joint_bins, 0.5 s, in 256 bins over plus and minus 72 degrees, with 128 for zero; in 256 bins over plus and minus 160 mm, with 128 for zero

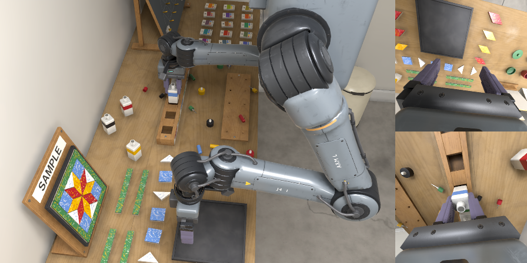R joints -9 -1 6 98 29 -89 54, 363 -319 96, 0 0 -100, 100 0 0, 35. L joints -36 7 -1 136 28 -100 -23, 220 290 209, 0 0 -100, 0 100 0, 94. Torso joints 696. Base. Camera 146 804 1119, 7 -67 -74, -99 -11 0

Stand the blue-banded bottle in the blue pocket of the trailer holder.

128 127 129 126 128 130 127 68 128 128 128 128 128 128 128 255 128 128 128 128
